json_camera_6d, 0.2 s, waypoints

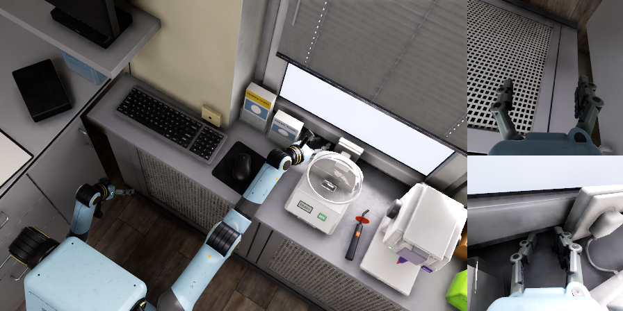R 323 -42 1672, 75 -26 61, 60 67 -45, 35. L -464 126 1853, 24 -7 97, -94 -25 21, 104. Camera 2329, 7 -43 -90
{"right": {"position": [0.323, -0.042, 1.672], "rotation": [0.290, -0.696, -0.657, 0.595, 0.668, -0.446], "gripper": 0.035}, "left": {"position": [-0.464, 0.126, 1.853], "rotation": [-0.232, 0.965, 0.127, -0.943, -0.254, 0.213], "gripper": 0.104}}

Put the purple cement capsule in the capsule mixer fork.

{"right": {"position": [0.328, -0.043, 1.676], "rotation": [0.248, -0.705, -0.664, 0.597, 0.651, -0.469], "gripper": 0.035}, "left": {"position": [-0.464, 0.126, 1.853], "rotation": [-0.232, 0.965, 0.127, -0.943, -0.254, 0.213], "gripper": 0.104}}
